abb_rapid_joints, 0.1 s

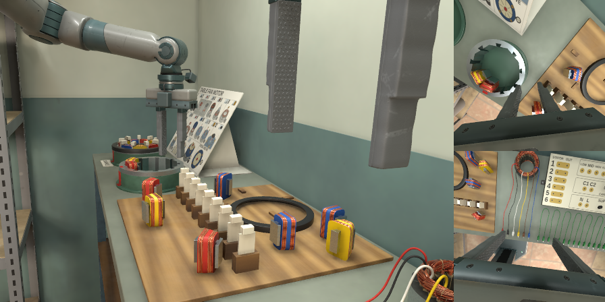R joints 81 51 -78 130 -92 97 -102, 467 -233 286, 0 0 -100, 0 -100 0, 128. L joints 50 70 -66 105 74 -80 80, 509 473 116, 0 -1 -100, 72 -69 0, 44. Torso joints 832. Base. Camera 286 -477 331, 36 91 -21, 93 -37 3
T_ROB_R: MoveAbsJ [80.5,51.4,-78.3,129.8,-91.9,96.9,-102.3], vmax, fine, tool0;
T_ROB_R: g_MoveTo 128.0;
T_ROB_L: MoveAbsJ [50.4,69.8,-66.5,104.9,74.1,-79.6,79.9], vmax, fine, tool0;
T_ROB_L: g_MoveTo 43.7;
Set_torso [832.3];
Set_base [0.0,0.0,0.0];

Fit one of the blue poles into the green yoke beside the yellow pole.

T_ROB_R: MoveAbsJ [80.5,51.5,-78.3,129.8,-91.9,96.8,-102.4], vmax, fine, tool0;
T_ROB_L: MoveAbsJ [53.5,60.3,-66.9,102.9,71.3,-84.5,79.5], vmax, fine, tool0;
Set_base [0.0,-0.1,0.0];
